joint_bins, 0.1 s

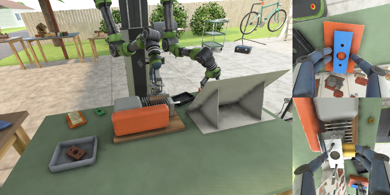R joints -30 14 99 -22 -73 -152, 567 11 201, 10 -1 -100, -99 -3 -10, 60, tips 0 -38 145, 12 40 147, -12 40 147. L joints 16 1 94 -35 -75 -116, 472 393 64, 0 -1 -100, 24 97 0, 48, tips 0 33 145, 12 -32 146, -12 -32 147. Torso joints 672. Base. Camera 1223 -143 532, -85 13 -52, 18 98 -6

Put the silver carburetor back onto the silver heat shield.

128 128 128 128 128 128 95 128 122 129 128 132 129 128 132 129 128 128 128 128 128 128 77 128 128 128 128 128 128 128 128 128 128 128 128 128
